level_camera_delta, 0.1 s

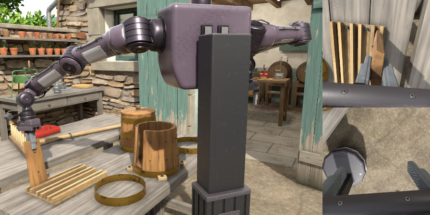R 462 271 1474, -1 100 0, 96 1 27, 110. L -577 395 1144, 10 99 -13, -83 15 54, 17. Base. Camera 594, 0 19 98, 100 1 0

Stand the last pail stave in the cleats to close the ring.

R500500500 L499499500500500500483 B500500500
